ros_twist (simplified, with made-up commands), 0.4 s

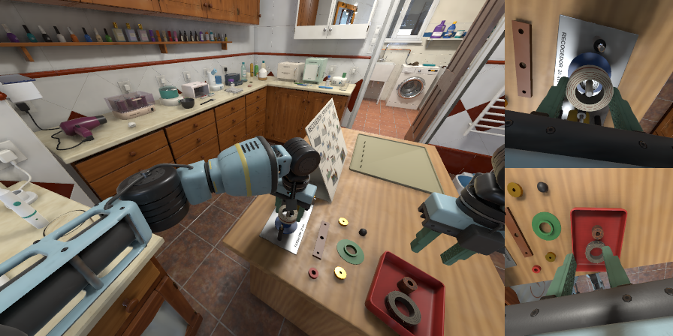R 431 -316 154, 0 1 -100, -35 -93 -1, 38. L 555 -47 65, 1 0 -100, 36 93 0, 56. Base. Head 9 37. Camera 212 13 488, 79 12 -60, 15 -99 0

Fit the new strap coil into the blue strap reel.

right_twist: {linear: {x: 0.000, y: 0.000, z: 0.000}, angular: {x: 0.00, y: 0.00, z: 0.00}}
right_gripper: {position: 0.038}
left_twist: {linear: {x: 0.000, y: 0.000, z: -0.020}, angular: {x: 0.00, y: 0.00, z: 0.00}}
left_gripper: {position: 0.048}
cmd_vel: {linear: {x: 0.000, y: 0.000}, angular: {z: 0.000}}
head: {pan: 0.00, tilt: 0.00}
